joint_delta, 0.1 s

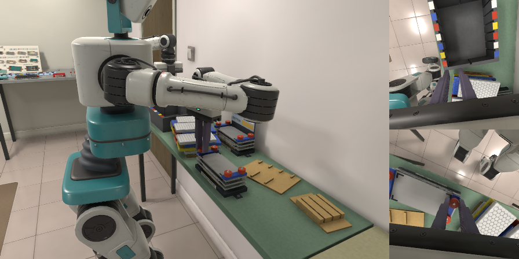R joints 84 29 -90 125 -96 91 -106, 320 -73 88, 0 0 -100, -37 93 0, 24. L joints 88 85 -73 134 100 -101 -33, 299 336 176, 0 0 -100, 99 11 0, 23. Torso joints 347. Base. Camera 1 -863 500, 32 87 -37, 94 -33 2

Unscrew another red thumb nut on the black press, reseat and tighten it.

R506500494499504494205494 B500500500
